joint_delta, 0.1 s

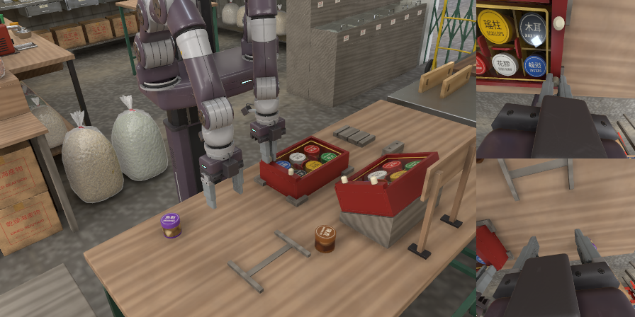R joints 5 41 21 85 0 33 -13, 496 -224 143, 0 1 -100, 14 -99 -1, 74. L joints -32 29 41 94 -2 15 34, 359 7 101, 2 0 -100, 1 -100 0, 13. Torso joints 840. Base. Camera 1206 -576 731, -74 42 -52, 52 85 -7

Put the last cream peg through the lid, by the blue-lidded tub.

R500502499498500502500500 L501515504491496492503487 B500500500
